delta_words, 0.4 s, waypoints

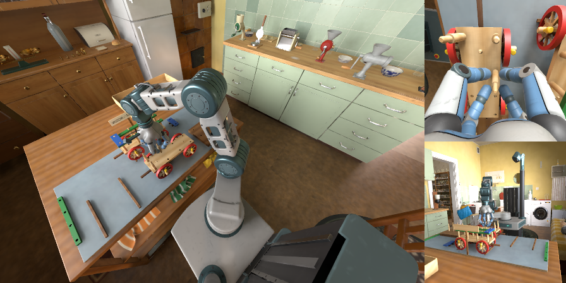R -269 570 417, 1 100 0, -5 0 100, 28, tips 0 -24 157, 23 0 157, 0 23 157, -23 0 157. Base. Camera 1490, 0 79 62, 100 0 0

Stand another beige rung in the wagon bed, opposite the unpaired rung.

R right 3 up 38 away 2 tipleft 1 open 2t500499500i502500500m500502500r498500500 B500500501
